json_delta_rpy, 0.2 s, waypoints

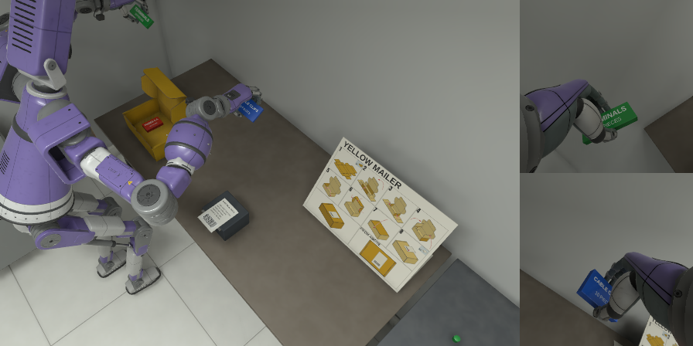R 561 -329 1120, 49 4 -87, 87 8 49, 50, tips 15 10 124, 21 75 125, 4 75 125, -13 73 121. L 561 333 1120, 49 -4 -87, -87 7 -49, 35, tips 15 -20 124, 21 -70 126, 4 -70 125, -12 -70 121. Base. Camera -11 -1058 2026, 38 45 -81, 76 -65 0

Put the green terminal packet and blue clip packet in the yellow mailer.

{"right": {"position": {"x": -4.2, "y": 0.3, "z": 2.4}, "rotation": {"roll": 0.1, "pitch": -0.7, "yaw": 0.0}, "grip": 0.37, "thumb": {"thumb_x": 0.0, "thumb_y": 12.3, "thumb_z": -1.1}, "index": {"index_x": -0.2, "index_y": -8.4, "index_z": -1.3}, "middle": {"middle_x": 0.0, "middle_y": -3.5, "middle_z": -1.5}, "ring": {"ring_x": 0.0, "ring_y": -0.2, "ring_z": 0.0}}, "left": {"position": {"x": -4.2, "y": 0.4, "z": 2.3}, "rotation": {"roll": 0.0, "pitch": -0.3, "yaw": 0.0}, "grip": 0.22, "thumb": {"thumb_x": 0.6, "thumb_y": -12.0, "thumb_z": -2.0}, "index": {"index_x": -0.2, "index_y": 6.4, "index_z": -1.3}, "middle": {"middle_x": 0.2, "middle_y": 2.1, "middle_z": -0.5}, "ring": {"ring_x": 0.2, "ring_y": 1.3, "ring_z": -0.2}}, "base": {"forward": -44.3, "left": 4.5, "turn_left": -0.1}}
